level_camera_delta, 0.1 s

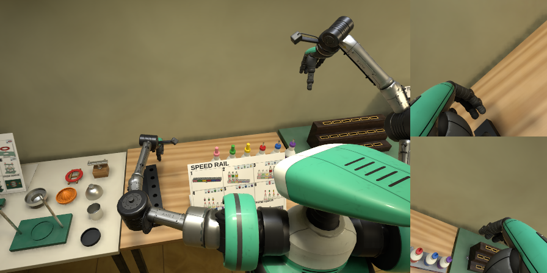R 351 444 814, 0 100 0, 10 0 99, 96, tips 15 -12 123, 21 106 124, 4 106 125, -13 107 122, -28 104 102. L -221 893 880, 0 100 1, 6 1 -100, 28, tips 15 -25 124, 23 -68 125, 7 -68 125, -10 -40 66, -21 -39 59. Base. Camera 1049, 0 66 75, 100 0 0

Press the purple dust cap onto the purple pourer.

R500500500 L454524481500499500499t500500500i500500500r500500500l500500500 B500500500
